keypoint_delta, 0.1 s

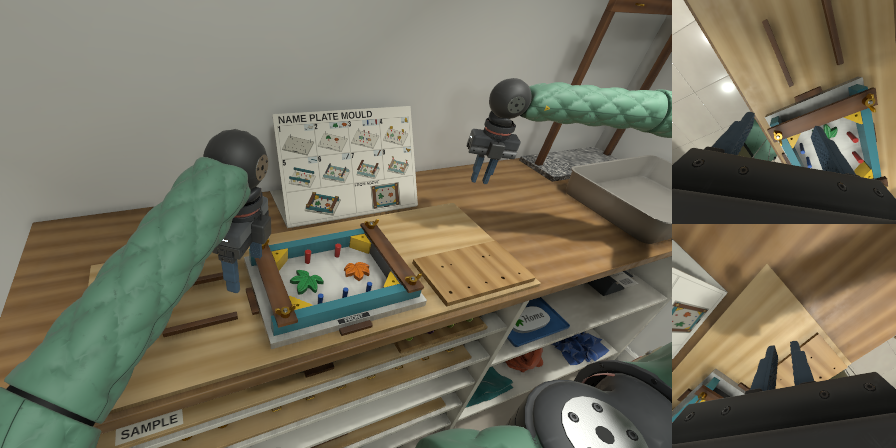R 421 466 858, 0 100 0, 99 0 -13, 19. L -116 473 479, 1 100 0, 26 0 97, 80. Camera 647, 6 60 80, 100 -9 0

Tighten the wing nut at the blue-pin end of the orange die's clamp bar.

R500500500 L448497486499500500499500500
